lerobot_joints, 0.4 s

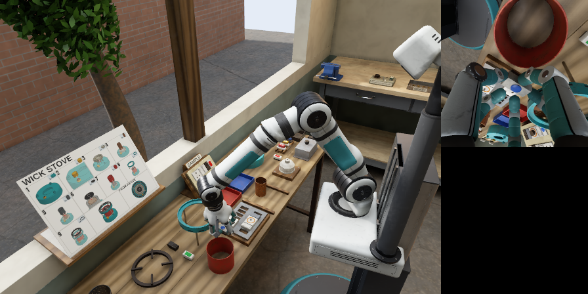R joints -30 26 106 -12 58 70, 493 198 140, -6 -24 -97, 85 -53 8, 37, tips 0 -29 146, 21 -7 143, 17 25 146, -12 17 143, -21 -7 143. Torso joints 664. Base. Camera 134 960 1056, 35 -76 -54, -92 -39 -5
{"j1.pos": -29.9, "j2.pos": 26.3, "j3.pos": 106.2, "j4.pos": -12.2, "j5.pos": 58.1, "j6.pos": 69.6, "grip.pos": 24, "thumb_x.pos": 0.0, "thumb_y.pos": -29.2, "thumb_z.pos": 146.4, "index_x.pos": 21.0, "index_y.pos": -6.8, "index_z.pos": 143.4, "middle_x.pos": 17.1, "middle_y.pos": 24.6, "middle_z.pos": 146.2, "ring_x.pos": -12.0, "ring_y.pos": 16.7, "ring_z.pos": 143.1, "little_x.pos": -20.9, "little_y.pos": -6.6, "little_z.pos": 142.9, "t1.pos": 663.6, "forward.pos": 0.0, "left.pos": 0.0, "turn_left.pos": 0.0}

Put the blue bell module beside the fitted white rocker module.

{"j1.pos": -24.2, "j2.pos": 20.2, "j3.pos": 121.4, "j4.pos": -16.1, "j5.pos": 48.5, "j6.pos": 66.4, "grip.pos": 14, "thumb_x.pos": 0.0, "thumb_y.pos": -23.4, "thumb_z.pos": 143.9, "index_x.pos": 19.8, "index_y.pos": -6.2, "index_z.pos": 142.9, "middle_x.pos": 14.6, "middle_y.pos": 15.9, "middle_z.pos": 143.2, "ring_x.pos": -11.8, "ring_y.pos": 16.2, "ring_z.pos": 142.8, "little_x.pos": -21.5, "little_y.pos": -6.8, "little_z.pos": 143.2, "t1.pos": 663.5, "forward.pos": 0.0, "left.pos": 0.0, "turn_left.pos": 0.0}
